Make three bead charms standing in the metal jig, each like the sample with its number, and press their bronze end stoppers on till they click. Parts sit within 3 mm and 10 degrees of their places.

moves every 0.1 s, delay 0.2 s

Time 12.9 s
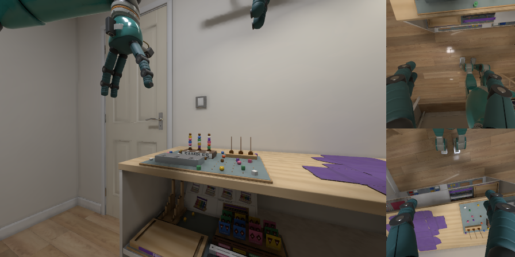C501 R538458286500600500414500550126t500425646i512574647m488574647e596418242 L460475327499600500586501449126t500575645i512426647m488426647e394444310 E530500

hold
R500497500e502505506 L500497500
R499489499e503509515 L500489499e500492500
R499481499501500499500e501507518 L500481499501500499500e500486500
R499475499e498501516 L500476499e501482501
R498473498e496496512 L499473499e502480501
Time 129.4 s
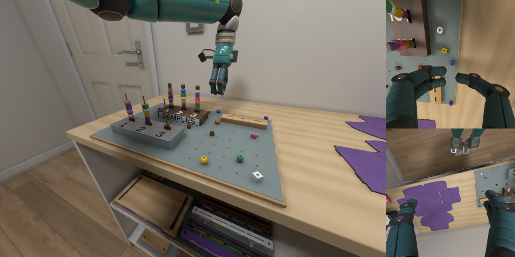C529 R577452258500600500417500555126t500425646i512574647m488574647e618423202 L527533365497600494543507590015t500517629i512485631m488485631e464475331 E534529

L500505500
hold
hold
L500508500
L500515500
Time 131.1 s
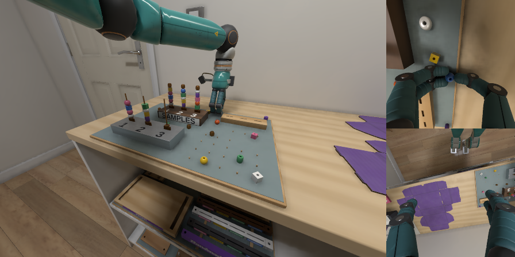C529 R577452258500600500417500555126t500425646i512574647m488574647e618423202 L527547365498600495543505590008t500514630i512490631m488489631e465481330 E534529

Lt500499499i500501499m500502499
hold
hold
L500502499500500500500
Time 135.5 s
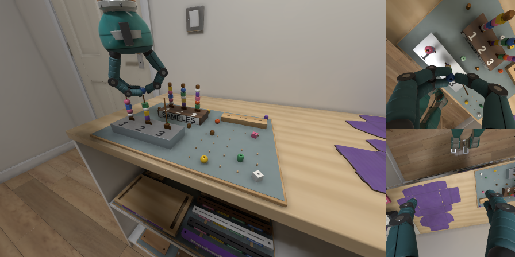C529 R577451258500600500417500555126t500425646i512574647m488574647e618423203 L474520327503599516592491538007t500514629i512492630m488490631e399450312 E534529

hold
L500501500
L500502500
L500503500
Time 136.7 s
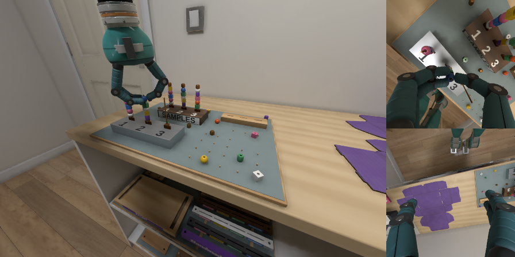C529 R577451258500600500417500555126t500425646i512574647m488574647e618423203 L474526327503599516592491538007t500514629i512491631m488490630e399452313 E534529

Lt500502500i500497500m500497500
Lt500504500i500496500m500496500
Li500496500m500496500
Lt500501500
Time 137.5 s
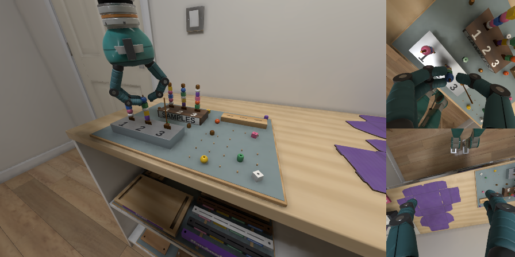C529 R577451258500600500417500555126t500425646i512574647m488574647e618423203 L474526327503599516592491538015t500517629i512486631m488486630e399452313 E534529

hold
L500490502
L500480505499500500500
L499477517498500501500i500498500m500499500
L498481530496500502500
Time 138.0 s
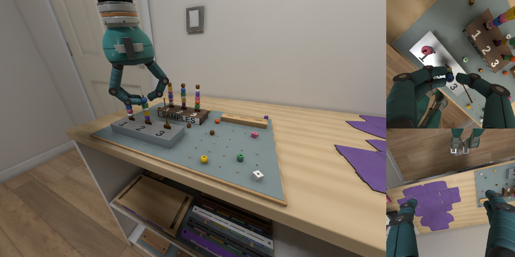C529 R577451258500600500417500555126t500425646i512574647m488574647e618423203 L474523328503599516592491538015t500517629i512486631m488485631e399450312 E534529

L498490543495500502500
L498497551495500502500e513508512
L497501554495500502500
L497503552496500502500
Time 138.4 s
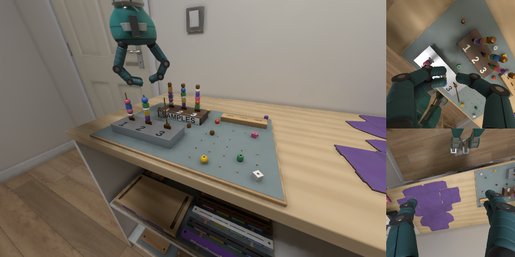C529 R577451258500600500417500555126t500425646i512574647m488574647e618423203 L473516343500600509592496538016t500517629i512485631m488484631e403452316 E534529

L496511545496500502500
L497520537497500502500
L499532525497500502500
L499541514497500502500
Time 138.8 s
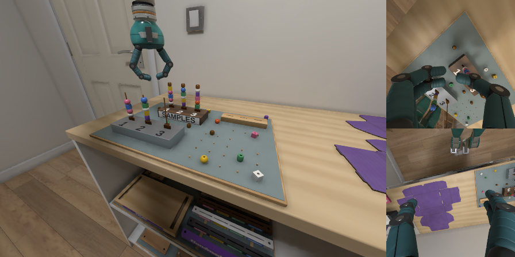C529 R577451258500600500417500555126t500425646i512574647m488574647e618423203 L471519364498600501592502538016t500517629i512484631m488484631e411459322 E534529

L499539506
L500530502
L500517499
hold
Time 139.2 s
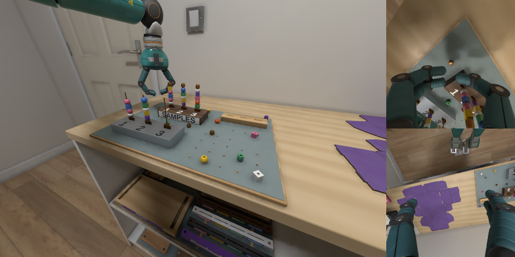C529 R577451258500600500417500555126t500425646i512574647m488574647e618423203 L470535369495600497592505538016t500517629i512484631m488484631e415467325 E534529

hold
hold
L500507501
L500515502
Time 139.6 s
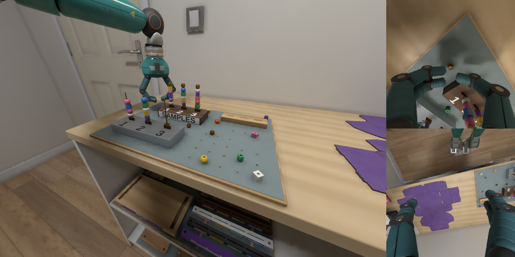C529 R577451258500600500417500555126t500425646i512574647m488574647e618423203 L471537369496600498592505538016t500517629i512484631m488484631e415467325 E534529

L500519502
L500519501
L500515500
L500508500
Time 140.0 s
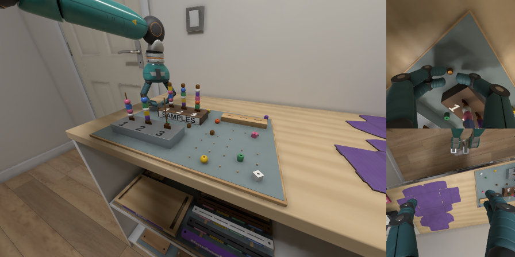C529 R577451258500600500417500555126t500425646i512574647m488574647e618423203 L471544370496600498592505538016t500517629i512484631m488484631e416471325 E534529

L500503500
Lt500499501
hold
Lt500495501i500505500m500505500
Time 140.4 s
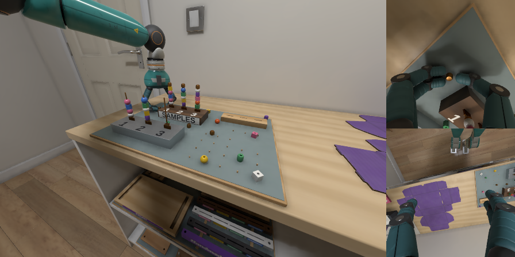C529 R577451258500600500417500555126t500425646i512574647m488574647e618423203 L471547370496600498592504538016t500516629i512484631m488484631e417472325 E534529

hold
Li500505500m500505500
Lt500497501i500505500m500505500
Lt500497500i500505500m500505500
Lt500497500i500505500m500505500
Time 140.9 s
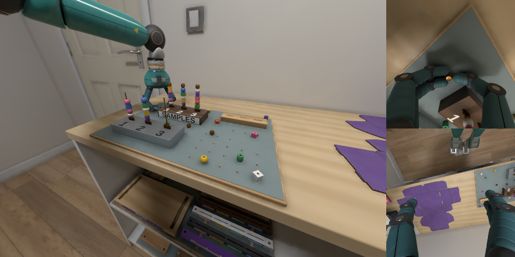C529 R577451258500600500417500555126t500425646i512574647m488574647e618423203 L471547370496600499592504538006t500513629i512489631m488490631e417472325 E534529

Lt500501500i500501500m500501500
Lt500500499i500500499m500501499
hold
hold
hold
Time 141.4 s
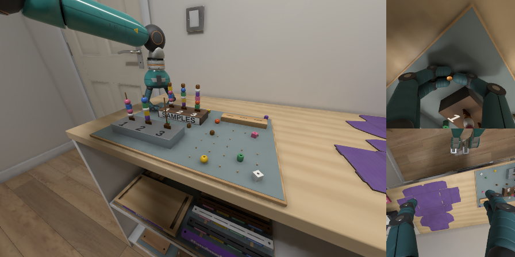C529 R577451258500600500417500555126t500425646i512574647m488574647e618423203 L471547370496600498592504538004t500513629i512492630m488492631e417472325 E534529

L499497500
L499491500
L500479500
L501468499t500499500
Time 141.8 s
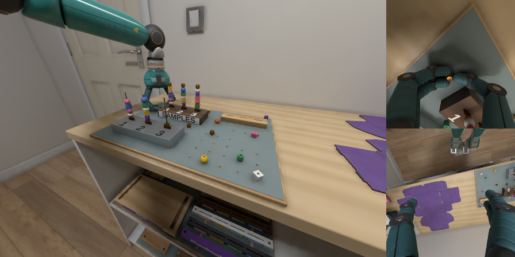C529 R577451258500600500417500555126t500425646i512574647m488574647e618423203 L470545370496600498592505538004t500513629i512492630m488492631e416471325 E534529

L501458498
L500453496
L500457488
L501465478
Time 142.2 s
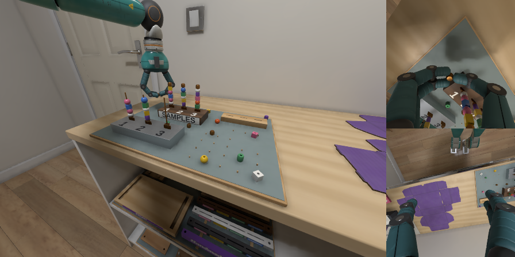C529 R577451258500600500417500555126t500425646i512574647m488574647e618423203 L471528369496600499592505538004t500513629i512492630m488492631e414464324 E534529

L502475467
L502485457499500501500
L503491451
L503494448
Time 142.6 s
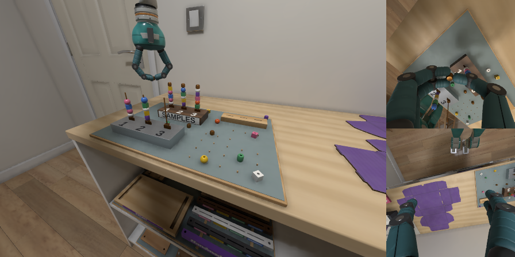C529 R577451258500600500417500555126t500425646i512574647m488574647e618423203 L471516355495600499592505538004t500513629i512492630m488492631e409457320 E534529

L503496448
L503497451e491487491
L503500462
L502502476
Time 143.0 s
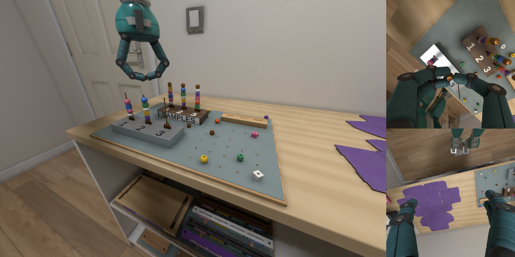C529 R577451258500600500417500555126t500425646i512574647m488574647e618422203 L473514332495600499592505538004t500513629i512492630m488492631e403451316 E534529

L501503488
hold
L500500500
hold
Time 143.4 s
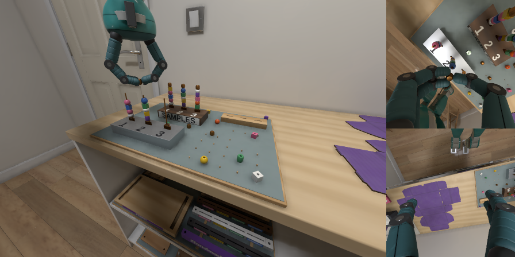C529 R577452258500600500417500555126t500425646i512574647m488574647e618423203 L473515326495600498592505538004t500513629i512492630m488492631e403451315 E534529

L500501500
L501506501500500499500
L503511502
L502512501
L501510501
